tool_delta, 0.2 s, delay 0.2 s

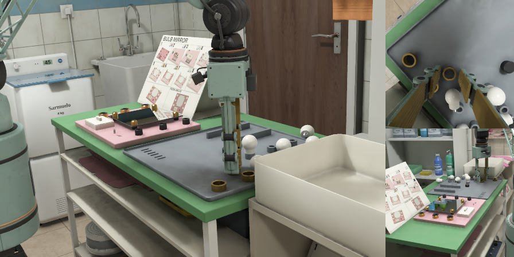R 71 392 1082, 0 100 0, 22 0 98, 47. Base. Camera 430, -2 27 96, 100 7 0

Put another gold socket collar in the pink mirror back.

R500500506500500500500 B500500500
